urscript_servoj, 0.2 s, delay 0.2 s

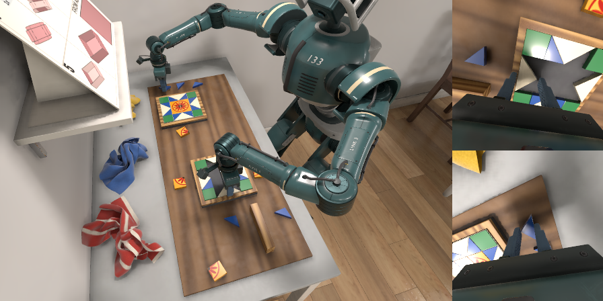R joints 70 67 -80 75 -95 80 26, 479 -485 38, 0 0 -100, -31 -95 0, 27. L joints 81 39 -93 103 81 -82 -124, 444 149 52, 0 -1 -100, -15 -99 0, 44. Torso joints 329. Base. Camera 652 602 842, -26 -58 -77, -91 42 -1
servoj([1.2241, 1.1635, -1.3930, 1.3059, -1.6656, 1.3975, 0.4550]) # right
rq_move(192) # right
servoj([1.4075, 0.6855, -1.6310, 1.7991, 1.4114, -1.4361, -2.1635]) # left
rq_move(152) # left
set_torso([0.329])
set_base([0.000, 0.000, 0.0000])

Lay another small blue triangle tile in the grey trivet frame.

servoj([1.2777, 1.1800, -1.3676, 1.5185, -1.6790, 1.4934, 0.5326]) # right
rq_move(215) # right
servoj([1.4065, 0.7966, -1.5949, 1.9244, 1.4127, -1.4734, -1.7698]) # left
rq_move(161) # left
